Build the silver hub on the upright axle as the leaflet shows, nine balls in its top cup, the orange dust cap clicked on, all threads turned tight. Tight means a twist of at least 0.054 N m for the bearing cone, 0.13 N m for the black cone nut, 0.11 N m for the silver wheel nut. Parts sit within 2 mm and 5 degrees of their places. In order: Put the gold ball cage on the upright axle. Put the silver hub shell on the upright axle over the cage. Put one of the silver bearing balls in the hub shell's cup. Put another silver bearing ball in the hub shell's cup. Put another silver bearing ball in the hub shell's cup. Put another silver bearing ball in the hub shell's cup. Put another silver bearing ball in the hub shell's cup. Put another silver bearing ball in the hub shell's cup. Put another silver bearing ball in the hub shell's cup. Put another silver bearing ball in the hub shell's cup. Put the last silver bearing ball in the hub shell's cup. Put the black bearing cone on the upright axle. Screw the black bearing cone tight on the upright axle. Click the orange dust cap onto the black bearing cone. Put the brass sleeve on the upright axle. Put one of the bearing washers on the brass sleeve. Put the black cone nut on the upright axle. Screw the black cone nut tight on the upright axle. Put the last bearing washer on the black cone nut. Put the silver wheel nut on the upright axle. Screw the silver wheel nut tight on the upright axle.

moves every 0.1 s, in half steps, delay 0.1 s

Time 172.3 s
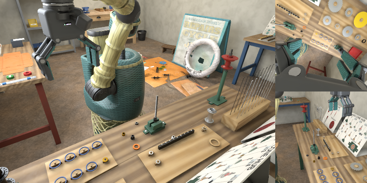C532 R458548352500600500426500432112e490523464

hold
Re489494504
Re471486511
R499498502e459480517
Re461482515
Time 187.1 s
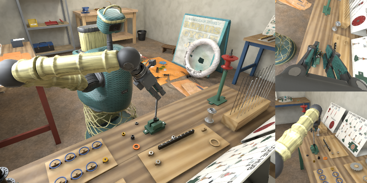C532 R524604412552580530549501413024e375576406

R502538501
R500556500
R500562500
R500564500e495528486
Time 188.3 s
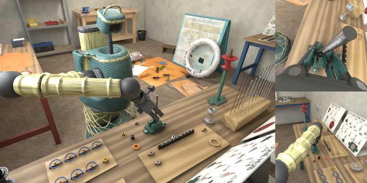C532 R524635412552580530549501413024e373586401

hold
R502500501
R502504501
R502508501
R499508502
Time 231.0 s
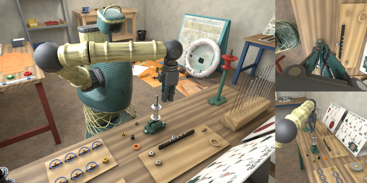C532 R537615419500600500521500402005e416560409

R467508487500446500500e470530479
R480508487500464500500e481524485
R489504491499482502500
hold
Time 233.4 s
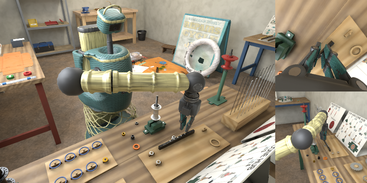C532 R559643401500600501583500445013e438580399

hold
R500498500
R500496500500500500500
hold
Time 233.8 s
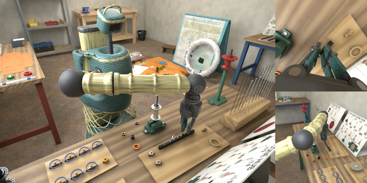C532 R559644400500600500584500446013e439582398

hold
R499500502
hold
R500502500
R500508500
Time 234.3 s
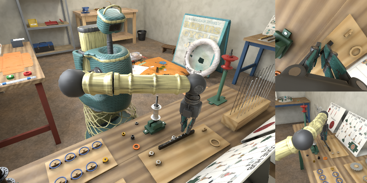C532 R559644400500600500584500446013e439582398

R501516498
R500516497
hold
R500502500
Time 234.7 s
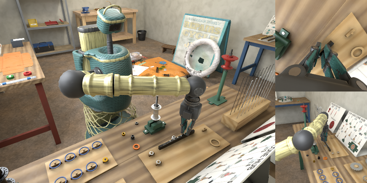C532 R559647399500600500584500446013e439583397

R502500501500500500494
hold
hold
hold
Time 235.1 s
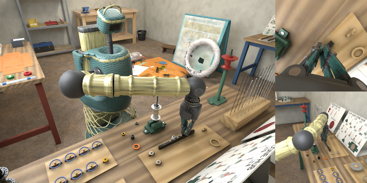C532 R559647399500600501584500446006e439583397

R499500502500500500497
hold
hold
hold
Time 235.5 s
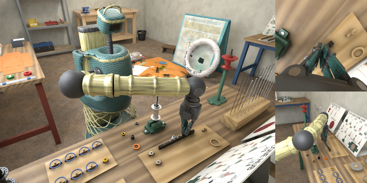C532 R559647399500600500584500446005e439583397

R498480503
R491460508500498500500
R473446528500492500500e474480505
R454442546500486500500e456480504
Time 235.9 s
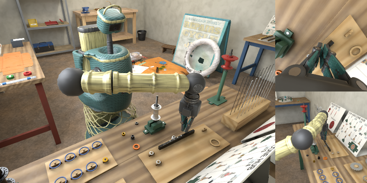C532 R558642401500600500585500447005e438581398

R444444555500482500500e448478505
R441444560500482500500e447476507
R441446560500482500500e449476506
R440446560502482501500e451478508
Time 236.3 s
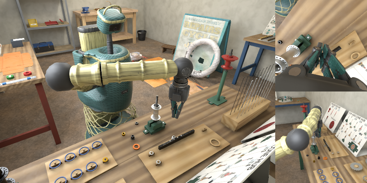C532 R546630413501600500591499458005e427576399

R440446557500482503500e454480510
R439448559500482503500e454484510
R435456551502482501500e448490505
R432466541502482501500e445496503
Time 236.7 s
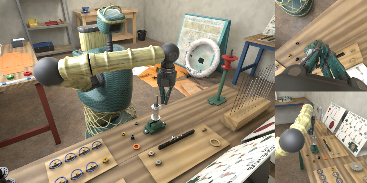C532 R535620423500600500595499469005e417572401

R443480524502486501500
R461492510502492501500
R480498502
hold
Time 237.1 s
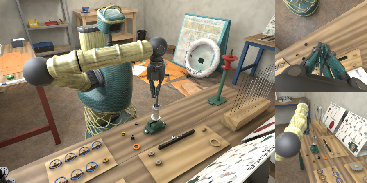C532 R523615429501600500598499479005e406572401

hold
hold
hold
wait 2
R496502489500486500500
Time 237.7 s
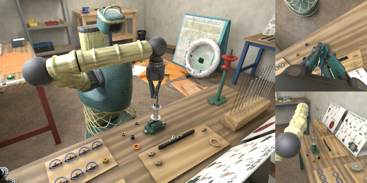C532 R522615429500600501598500479005e406572401

R492504478499470502500
R496508466499464502500
R503508464500466500500e499526484
R506508469500474500500e504524485
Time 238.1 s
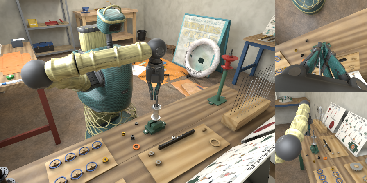C532 R521616425500600501600500496005e405575400

R506506476500484500500
R506502489500492500500
hold
hold
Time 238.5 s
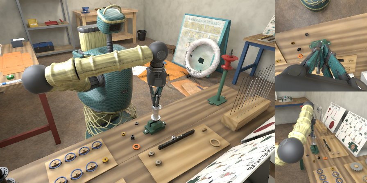C532 R522617420500600501599500510005e406578398

R499500502498500499500
hold
R500500500500500500507
hold
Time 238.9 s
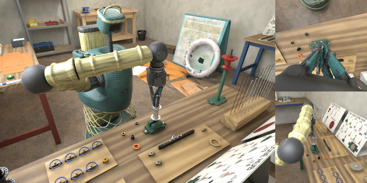C532 R522617420500600501599500510005e405578398

hold
hold
R501498506
R504492521500504500500
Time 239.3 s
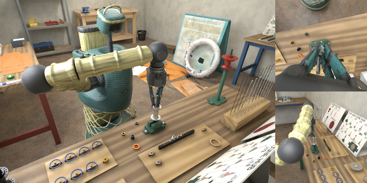C532 R522617420500600501599500510013e405578398

R510484539500512500500
R538474545500538500500
R566472536500566500500e563448529
R572494505500580500500e562460525
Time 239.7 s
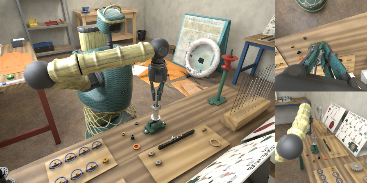C532 R526614426500600501600500497013e409573400

R563524471501584498500e546478516
R551546444501582498500e533494506
R544558433501580498500e528502499
R540562429501578498500e525506497
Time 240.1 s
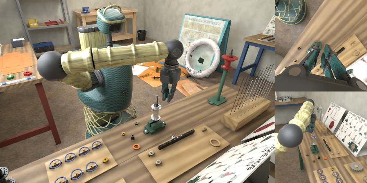C532 R540618422500600501581501441013e421567404

R539562427500578497500e530508498
R541564428498578499500e534508499
R541564428498578499500e538510499
R540562430498576499500e538510500
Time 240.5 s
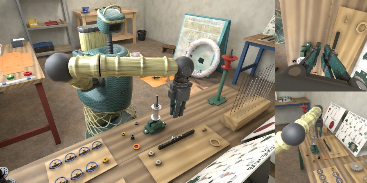C532 R547629409500600501541501409013e428569404

R536558434498570499500e538510500
R527544450498554499500e531508499
R516528467498534499500
R508512483500516497500
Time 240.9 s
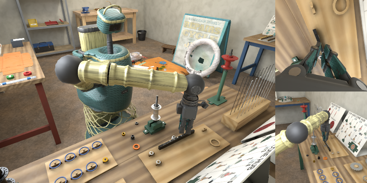C532 R556643394500600500485500401013e436571404

hold
hold
hold
hold
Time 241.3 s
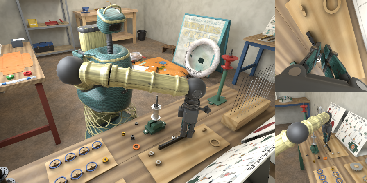C532 R557644391501600500478500402013e437571404

R500508500
R500516500
R500516500
R500508500
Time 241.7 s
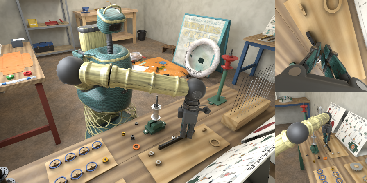C532 R557646391501600500478500402013e437572403

R500502500
R500502500500500500494
hold
hold
